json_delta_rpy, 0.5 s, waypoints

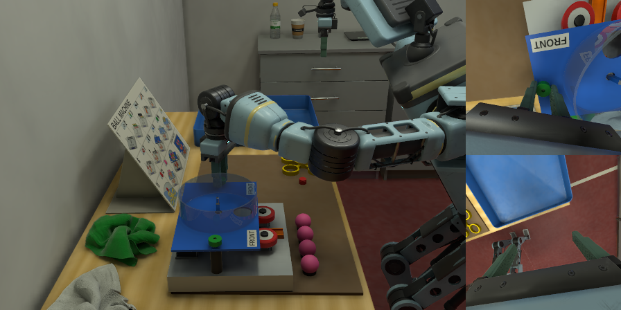R 380 -486 290, 0 0 -100, 0 -100 0, 110. L 637 279 137, 0 0 -100, 24 97 0, 26. Base. Camera 413 1374 728, 15 -89 -42, -99 -16 -3

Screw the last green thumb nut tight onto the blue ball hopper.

{"right": {"position": {"x": -0.2, "y": 0.1, "z": 0.2}}, "left": {"position": {"x": 0.0, "y": -0.1, "z": 0.1}, "rotation": {"roll": 0.0, "pitch": 0.0, "yaw": -48.3}, "grip": 0.19}, "base": {"forward": 0.0, "left": 0.2, "turn_left": 0.0}}
